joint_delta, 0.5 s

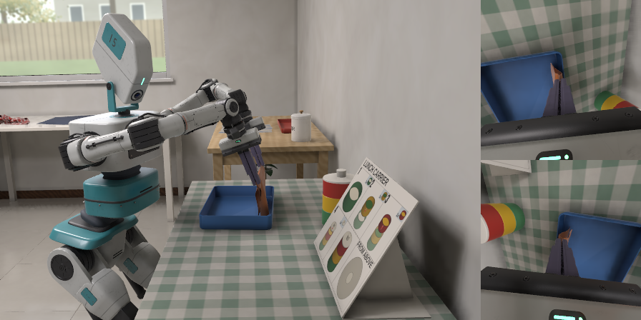R joints 106 15 -89 82 -88 80 -36, 550 17 155, 30 19 -94, -92 -21 -33, 2. L joints 137 54 -124 114 -80 73 -20, 484 259 156, 35 0 -94, 90 28 34, 2. Torso joints 209. Base. Camera 1054 -1425 571, -35 91 -22, 93 36 -3

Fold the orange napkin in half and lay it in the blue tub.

R469550477629485483573498 L454542508608453495583498
